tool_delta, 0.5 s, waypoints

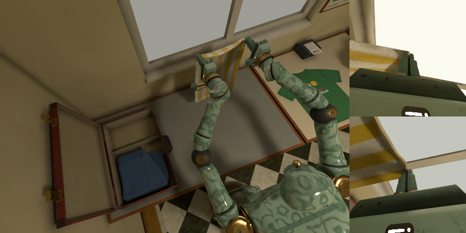R 307 615 665, -35 2 93, -1 -100 2, 3. L 71 621 579, -34 2 94, -1 -100 2, 3. Base. Camera 1110, -7 91 41, 100 7 0

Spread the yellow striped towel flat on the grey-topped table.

R500500500500500500497 L500500500500500500497 B500500500
